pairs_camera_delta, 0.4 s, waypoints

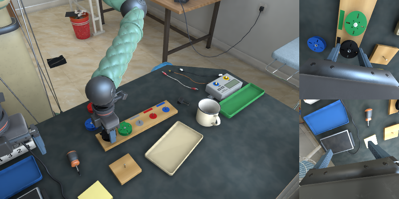R -324 147 545, -1 72 69, 85 -36 39, 110. L -148 124 813, -1 72 69, 57 57 -59, 53. Camera 695, 1 -73 -69

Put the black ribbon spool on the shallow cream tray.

R: position x=+0 y=+0 z=+0 rotation rx=+0.0 ry=+0.1 rz=-0.1 | L: position x=+50 y=-23 z=-30 rotation rx=-0.1 ry=-0.1 rz=+0.1 grip=-3
